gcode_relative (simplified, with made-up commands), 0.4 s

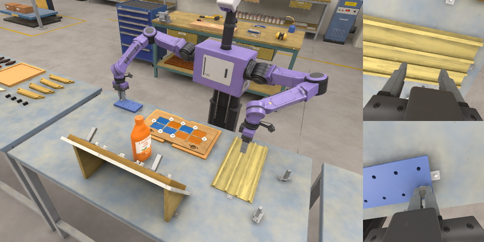R 432 -521 33, 0 0 -100, 14 -99 0, 11. L 440 351 107, 0 0 -100, -99 -14 0, 67. Base. Camera 1292 537 865, -66 -44 -61, -58 82 4

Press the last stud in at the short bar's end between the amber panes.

T1 G91 G1 X4.3 Y31.9 Z39.0 A0.0 B0.0 C0.0 S0.1
